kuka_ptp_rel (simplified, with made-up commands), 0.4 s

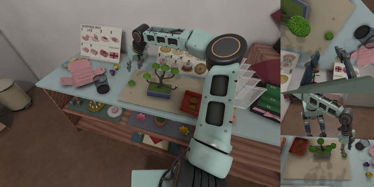R joints -152 -56 -105 81 -65 60 25, 683 168 166, 38 16 -91, -42 91 -2, 64. Torso joints 329. Camera 1 134 618, 70 -1 -72, -1 -100 0

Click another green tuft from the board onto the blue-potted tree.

PTP_REL {A1 -4.15, A2 -3.96, A3 -5.03, A4 1.30, A5 -4.91, A6 -5.06, A7 4.70}
GRIP(67.0)
